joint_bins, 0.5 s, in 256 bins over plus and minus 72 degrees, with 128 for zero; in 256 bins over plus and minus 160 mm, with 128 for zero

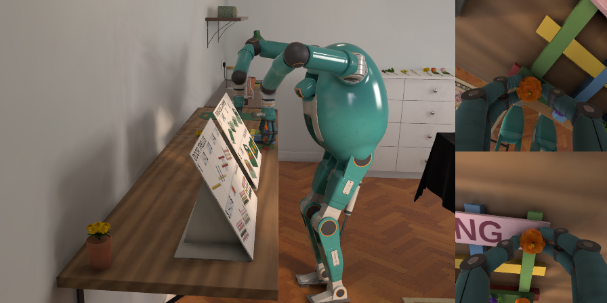R joints 98 60 -99 110 -90 65 -15, 432 -174 42, 1 -1 -100, -10 -100 1, 22, tips 0 -20 145, 12 19 146, -12 19 146. L joints 106 54 -107 123 -93 59 15, 360 123 41, 0 -1 -100, 29 -96 1, 21, tips 0 19 145, 12 -20 146, -12 -19 146. Torso joints 470. Base. Camera 905 2217 582, -17 -95 -27, -99 17 1

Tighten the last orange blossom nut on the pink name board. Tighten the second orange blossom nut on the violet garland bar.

128 128 128 127 129 129 230 14 128 128 128 128 128 128 128 128 128 129 128 127 128 129 128 25 13 128 129 129 128 127 129 128 128 128 128 128 128 128
